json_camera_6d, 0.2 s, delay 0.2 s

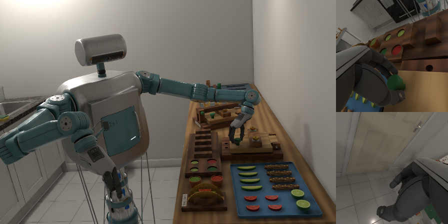R -153 220 858, 24 89 39, 54 21 -81, 29, tips 15 17 124, 15 77 125, 6 43 74. L 350 138 1508, 11 94 31, 81 -27 52, 33, tips 14 -24 124, 24 -73 125, 6 -72 125. Base. Camera 734, -11 -94 -31
{"right": {"position": [-0.153, 0.220, 0.858], "rotation": [0.804, -0.411, 0.429, 0.543, 0.214, -0.812], "gripper": 0.029, "thumb": [0.015, 0.017, 0.124], "index": [0.015, 0.077, 0.125], "middle": [0.006, 0.043, 0.074]}, "left": {"position": [0.350, 0.138, 1.508], "rotation": [-0.578, -0.193, 0.793, 0.809, -0.265, 0.525], "gripper": 0.033, "thumb": [0.014, -0.024, 0.124], "index": [0.024, -0.073, 0.125], "middle": [0.006, -0.072, 0.125]}, "base": [0.000, 0.000, 0.000]}

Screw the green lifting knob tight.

{"right": {"position": [-0.152, 0.220, 0.858], "rotation": [0.804, -0.411, 0.429, 0.543, 0.214, -0.812], "gripper": 0.028, "thumb": [0.015, 0.017, 0.124], "index": [0.015, 0.078, 0.125], "middle": [0.006, 0.043, 0.074]}, "left": {"position": [0.350, 0.139, 1.508], "rotation": [-0.722, -0.138, 0.678, 0.683, -0.302, 0.665], "gripper": 0.036, "thumb": [0.015, -0.021, 0.124], "index": [0.023, -0.072, 0.125], "middle": [0.006, -0.072, 0.126]}, "base": [0.000, 0.000, 0.000]}
